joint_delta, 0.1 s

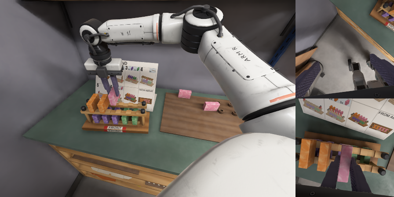R joints 112 23 -111 72 -74 85 83, 577 -167 212, 10 -9 -99, -62 -79 1, 24. L joints 143 27 -126 72 -45 99 -146, 480 216 404, 0 0 -100, 0 -100 0, 128. Torso joints 385. Base. Head -36 40. Camera 139 -49 534, 62 -45 -64, -59 -81 0

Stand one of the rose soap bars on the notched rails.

R480486494501487476528476 B500500500
